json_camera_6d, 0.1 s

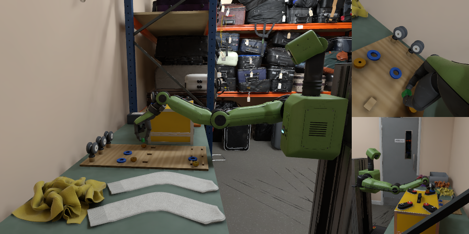R -163 104 1060, 1 98 21, -100 1 -3, 4, tips 15 32 124, 18 58 126, 6 43 64, -10 42 56. Base. Camera 391, 0 -98 -20
{"arm": {"position": [-0.163, 0.104, 1.060], "rotation": [0.032, 0.205, -0.978, -0.999, 0.014, -0.030], "gripper": 0.004, "thumb": [0.015, 0.032, 0.124], "index": [0.018, 0.058, 0.126], "middle": [0.006, 0.043, 0.064], "ring": [-0.010, 0.042, 0.056]}, "base": [0.000, 0.000, 0.000]}

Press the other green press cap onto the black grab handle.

{"arm": {"position": [-0.163, 0.104, 1.061], "rotation": [0.034, 0.203, -0.979, -0.999, 0.015, -0.031], "gripper": 0.000, "thumb": [0.018, 0.051, 0.118], "index": [0.019, 0.039, 0.117], "middle": [0.006, 0.044, 0.063], "ring": [-0.010, 0.044, 0.056]}, "base": [0.000, 0.000, 0.000]}
